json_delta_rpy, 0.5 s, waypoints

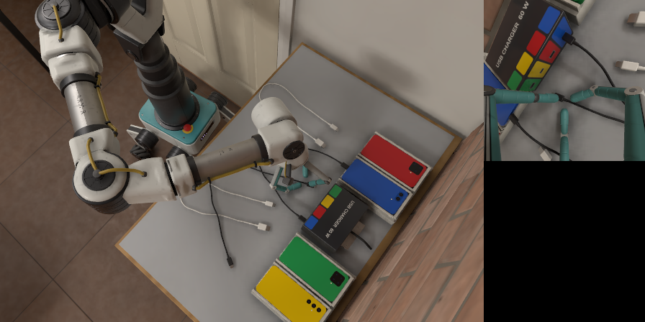R 664 -160 -13, 40 -2 -92, -91 5 -40, 24, tips 0 -18 167, 16 9 168, -16 9 167. Camera 718 -478 955, -24 28 -93, 85 52 -6

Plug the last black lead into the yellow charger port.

{"arm": {"position": {"x": -11.9, "y": 0.8, "z": 45.0}, "rotation": {"roll": -0.1, "pitch": -4.1, "yaw": 2.0}, "thumb": {"thumb_x": 0.0, "thumb_y": -0.8, "thumb_z": 0.4}, "index": {"index_x": 0.4, "index_y": -0.2, "index_z": -0.2}, "middle": {"middle_x": -0.5, "middle_y": 0.1, "middle_z": 0.1}}}
